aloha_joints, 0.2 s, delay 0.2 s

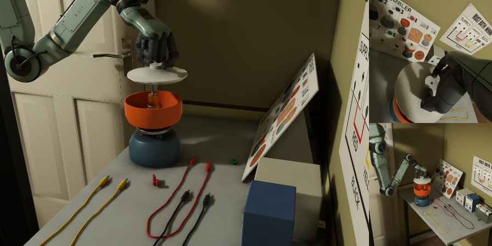R joints -22 2 135 -23 -105 27, 495 100 261, 1 0 -100, 95 -30 1, 19, tips 23 30 128, 23 82 131, 8 54 76, -14 51 68. Torso joints 758. Base. Camera 900 -730 485, -34 86 -38, 93 36 -1
[-0.387, 0.033, 2.352, -0.409, -1.829, 0.474, 0.17, 0.023, 0.030, 0.128, 0.023, 0.082, 0.131, 0.008, 0.054, 0.076, -0.014, 0.051, 0.068, 0.758, 0.000, 0.000, 0.000]

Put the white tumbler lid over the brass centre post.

[-0.358, -0.010, 2.372, -0.399, -1.805, 0.464, 0.03, 0.023, 0.036, 0.126, 0.024, 0.074, 0.128, 0.008, 0.054, 0.076, -0.014, 0.051, 0.067, 0.758, 0.000, 0.000, 0.000]
